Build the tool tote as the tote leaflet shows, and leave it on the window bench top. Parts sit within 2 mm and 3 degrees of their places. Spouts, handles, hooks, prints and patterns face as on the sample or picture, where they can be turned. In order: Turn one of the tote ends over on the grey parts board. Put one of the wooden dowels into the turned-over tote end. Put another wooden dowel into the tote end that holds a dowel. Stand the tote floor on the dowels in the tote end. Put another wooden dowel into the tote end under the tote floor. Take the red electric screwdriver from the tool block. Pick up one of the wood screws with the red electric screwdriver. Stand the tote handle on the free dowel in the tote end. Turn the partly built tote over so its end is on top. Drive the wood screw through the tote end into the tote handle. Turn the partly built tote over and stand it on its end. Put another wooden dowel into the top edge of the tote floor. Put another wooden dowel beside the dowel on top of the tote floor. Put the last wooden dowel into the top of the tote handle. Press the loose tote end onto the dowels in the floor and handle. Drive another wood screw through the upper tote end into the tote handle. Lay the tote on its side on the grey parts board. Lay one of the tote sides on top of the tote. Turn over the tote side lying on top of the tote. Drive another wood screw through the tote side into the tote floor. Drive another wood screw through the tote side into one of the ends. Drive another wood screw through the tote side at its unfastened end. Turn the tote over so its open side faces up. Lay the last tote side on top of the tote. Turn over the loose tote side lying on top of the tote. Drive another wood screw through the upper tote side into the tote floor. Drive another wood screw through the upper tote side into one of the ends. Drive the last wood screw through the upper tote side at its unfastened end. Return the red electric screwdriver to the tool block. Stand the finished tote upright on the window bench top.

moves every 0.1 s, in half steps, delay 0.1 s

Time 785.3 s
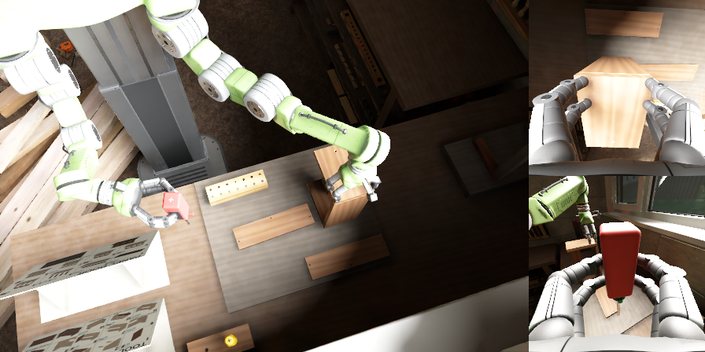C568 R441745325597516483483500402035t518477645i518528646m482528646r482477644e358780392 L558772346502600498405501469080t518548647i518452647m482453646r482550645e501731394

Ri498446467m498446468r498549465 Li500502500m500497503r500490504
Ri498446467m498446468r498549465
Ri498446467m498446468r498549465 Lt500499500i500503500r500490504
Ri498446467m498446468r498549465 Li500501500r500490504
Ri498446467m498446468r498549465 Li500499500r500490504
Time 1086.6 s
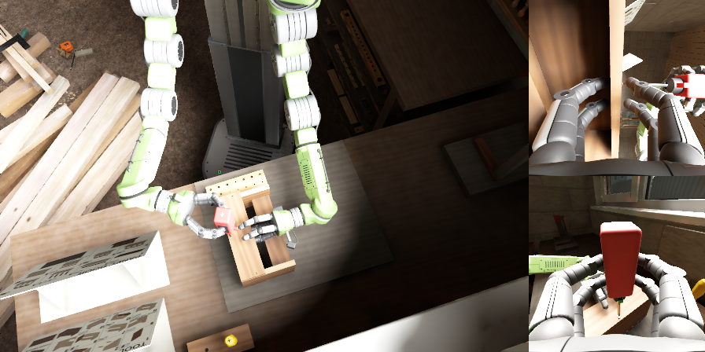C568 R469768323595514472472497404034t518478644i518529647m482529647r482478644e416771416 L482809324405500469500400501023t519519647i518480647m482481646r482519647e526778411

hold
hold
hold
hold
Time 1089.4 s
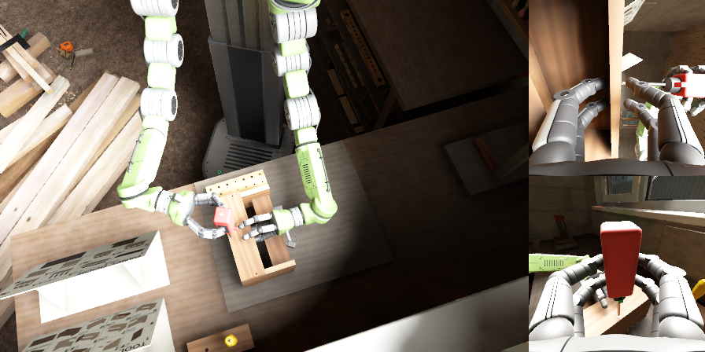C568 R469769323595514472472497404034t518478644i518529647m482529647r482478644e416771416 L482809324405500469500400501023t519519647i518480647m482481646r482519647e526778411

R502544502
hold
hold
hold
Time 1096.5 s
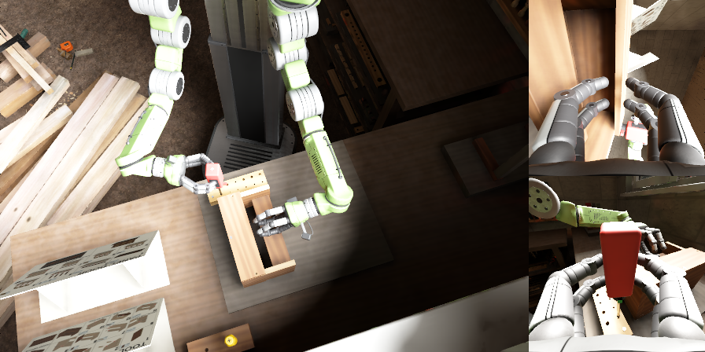C568 R457794366598516487488499401034t519478645i518528647m482528647r482478644e415788448 L494809329407524471477403493023t519519647i518480646m482481646r482519647e528772417

hold
hold
hold
hold
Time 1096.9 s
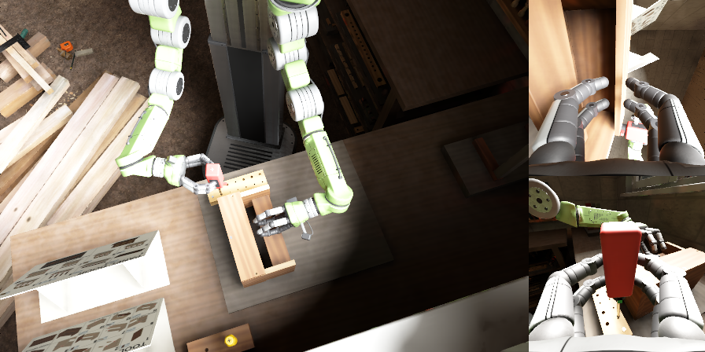C568 R457794366598515487488499401034t519478645i518528647m482528647r482478644e415788448 L493809329407524471477403493023t519519647i518480646m482481646r482519647e528772417

hold
hold
hold
hold
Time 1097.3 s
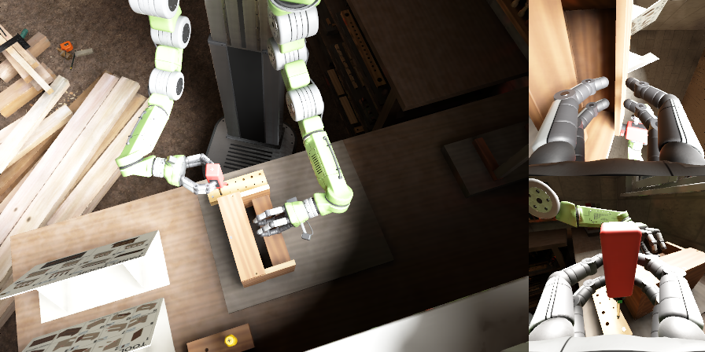C568 R457794366598515487488499401035t519478645i518528647m482528647r482478644e415788448 L493809329407524471477403493023t519519647i518480646m482481646r482519647e528772417

hold
hold
hold
hold
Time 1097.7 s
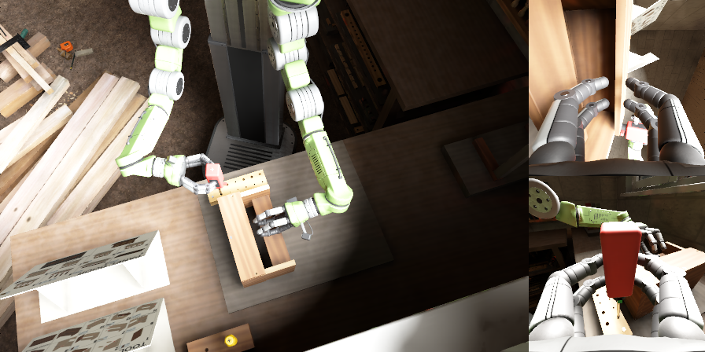C568 R457794366598515487488499401035t519478645i518528647m482528647r482478644e415788448 L493809329407524471477403493023t519519647i518480646m482481646r482519647e528772417

hold
R500500504
R500492504
R500476502
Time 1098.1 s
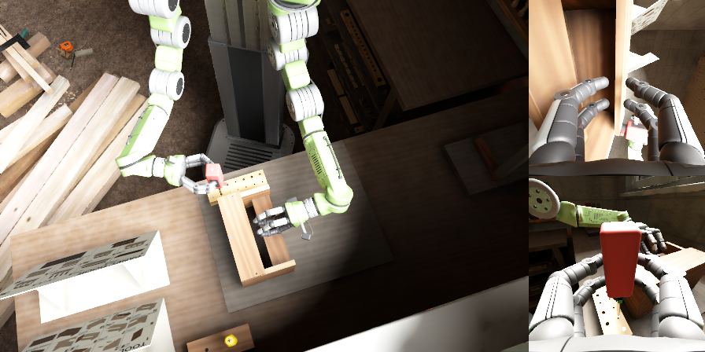C568 R457794366598516488488499401035t519478645i518528647m482528647r482478644e415788448 L493809329407524471477403493023t519519647i518480646m482481646r482519647e528772417

R500458502
R500448504
R500444504i501445465m501446466r501548467
R500438502
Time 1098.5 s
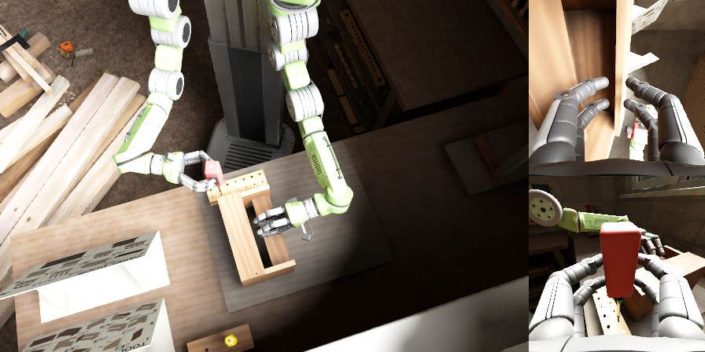C568 R457788366598516488487499401035t519478645i518528647m482528647r482478644e415787448 L493809328407524471477403493023t519519647i518480646m482481646r482519647e528772417

R502430498
R506414490500504500500
R510400482500508498500
R514390474500512498500
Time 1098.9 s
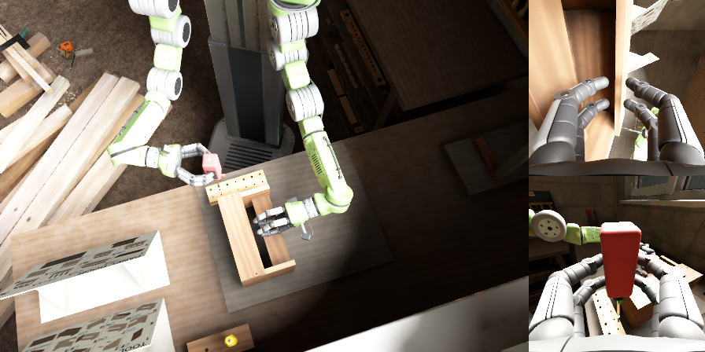C568 R458773364598516486486500401034t519478645i518528647m482528647r482478644e415784445 L493809328407524471477403493023t519519647i518480647m482481646r482519647e528772417

R519388466500512500500t499537479i501445465m501446466r501548467
R521392452498514500500i501445465m501446466r501548467
R523400438498516500500i501445465m501446466r501548467
R525416424500518498500i501445465m501446466r501548467
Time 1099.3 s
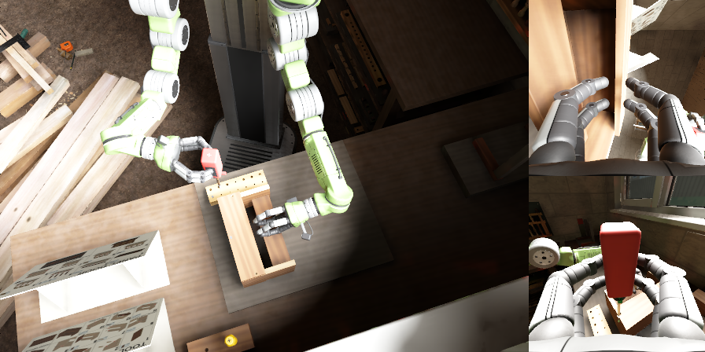C568 R461753358596517480479500402034t518478644i518528647m482529647r482478644e414777436 L493809329407524471477403493023t519519647i518480646m482481646r482519647e528772417

R528430412500518498500i501445466m501446467r501548468
R532452403500520500500i501445466m501446467r501548468
R534470397498520500500i501445466m501446467r501548467
R538496393498522500500
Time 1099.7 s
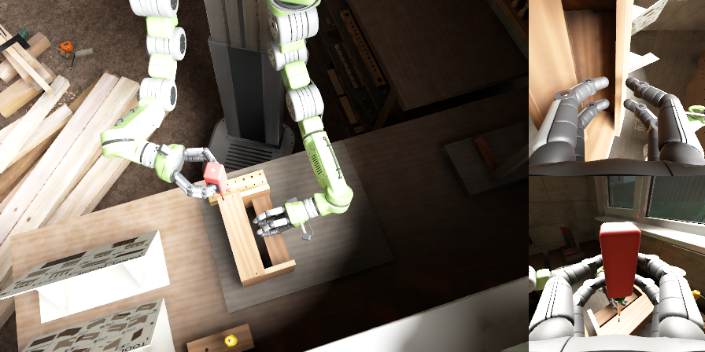C568 R468735337593516467466500406034t517478644i518528647m482529647r482478644e416767423 L493809328407524471477403493023t519519647i518480646m482481646r482519647e528772417

R540516395498522500500
R542536401498522500500
R542550407500520500500
R541562421500520500500
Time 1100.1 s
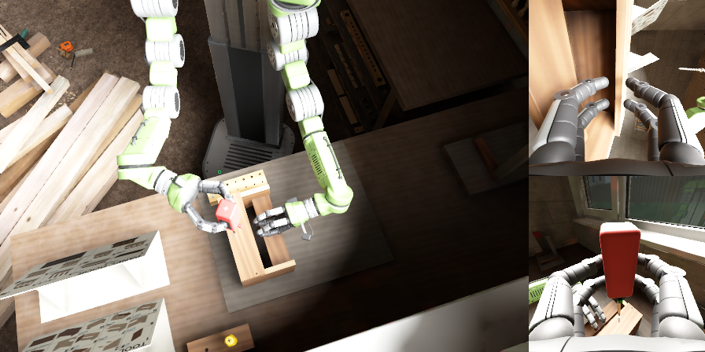C568 R475736317588516456455500410034t517478644i518528647m482529647r482478644e421761412 L494809328407524471477403493023t519519647i518480646m482481646r482519647e528772418

R539566437498518500500
R533560457498514500500
R525550470500512500500
R518542482500510500500
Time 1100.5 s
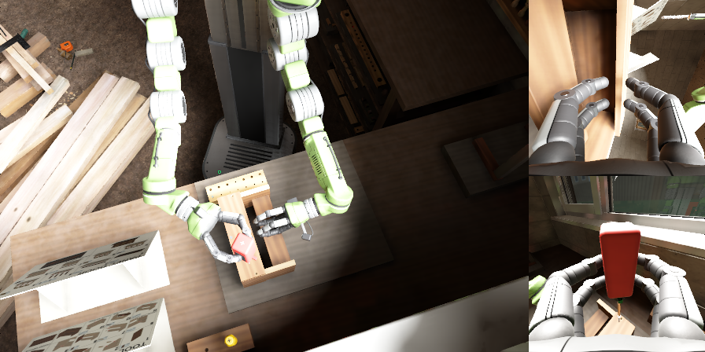C568 R484749300583516446445500416034t517478644i518528647m482529647r482478644e427761408 L494809328407524471477403493023t519519647i518480646m482481646r482519647e528772418

R514534488
R510524494500504502500
R506514498500504500500
R502506502
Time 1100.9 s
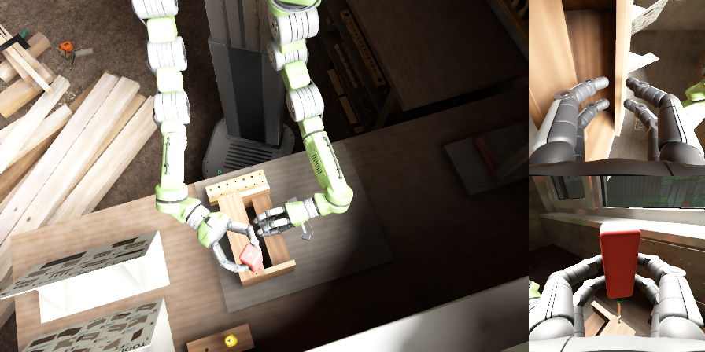C568 R488758295579516441441500420034t517478644i518528647m482529647r482478644e429762408 L494809328407524471477403493023t519519647i518480646m482481646r482519647e528772418

hold
R498496504
hold
hold
hold
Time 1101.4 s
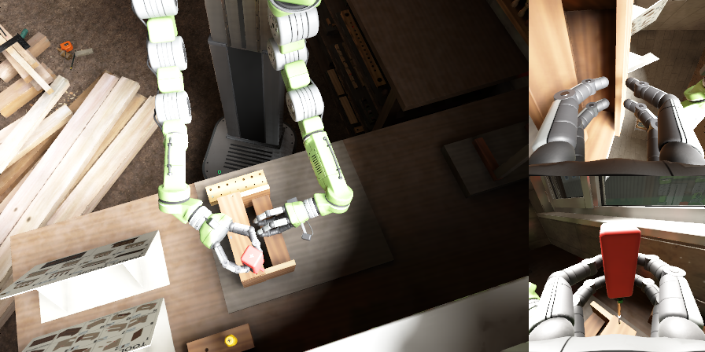C568 R489759295579516441440500420034t517478644i518528647m482529647r482478644e430763408 L494809328407524471477403493023t519519647i518480646m482481646r482519647e528772418

hold
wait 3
R498498504
R498500502
R498500502
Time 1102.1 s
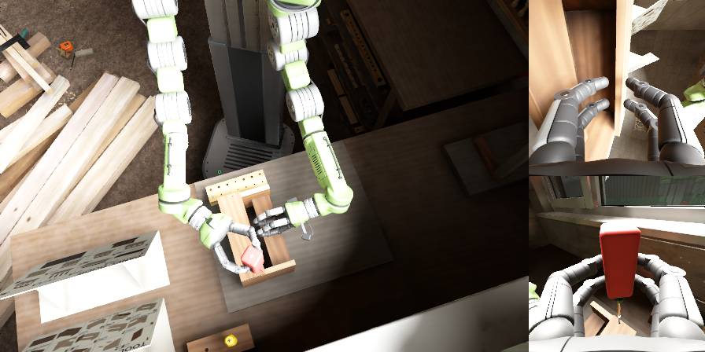C568 R489759295579516441440500420034t517478644i518528647m482529647r482478644e430763408 L494809328407524471477403493023t519519647i518480646m482481646r482519647e528772418

R498502502
R498504504
R498508504
R498508504
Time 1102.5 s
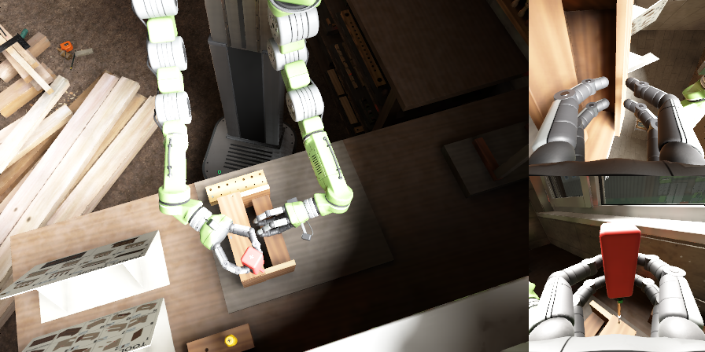C568 R489760294579516441440500420034t517478644i518528647m482529647r482478644e430763408 L494809328407524471477403493023t519519647i518480646m482481646r482519647e528772418

R498506504
R498502504
hold
hold
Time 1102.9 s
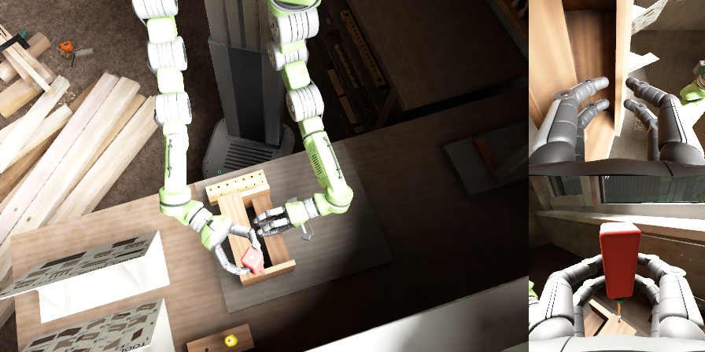C568 R489762294579516441440500420034t517478644i518528647m482529647r482478644e430763408 L494809328407524471477403493023t519519647i518480646m482481646r482519647e528772418

hold
hold
hold
hold
